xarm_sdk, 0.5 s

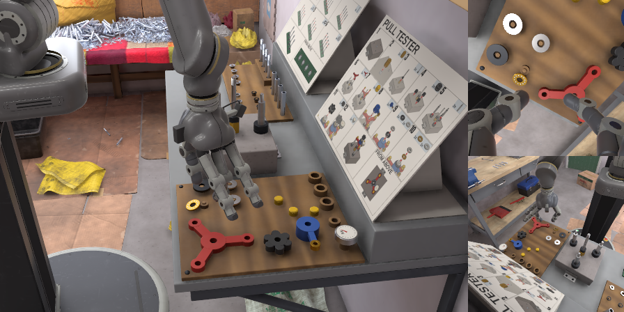R 382 -299 100, 0 -2 -100, 38 -92 2, 50, tips 0 -37 177, 30 124 157, 0 36 179, -30 125 157. Camera 220 -1124 716, 22 81 -55, 97 -26 0
arm.set_servo_cartesian([382.2, -299.2, 99.9, 178.9, 0.3, 22.4])
arm.set_gripper_position(279)
arm.move_thumb(0.0, -37.0, 176.5)
arm.move_index(30.3, 124.3, 157.4)
arm.move_middle(0.0, 36.2, 178.5)
arm.move_ring(-30.3, 124.7, 156.9)

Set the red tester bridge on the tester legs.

arm.set_servo_cartesian([374.0, -324.3, 81.0, 179.1, -0.1, 21.9])
arm.set_gripper_position(657)
arm.move_thumb(0.0, -71.1, 175.7)
arm.move_index(30.3, 124.8, 157.3)
arm.move_middle(0.0, 68.9, 177.6)
arm.move_ring(-30.3, 125.0, 156.6)
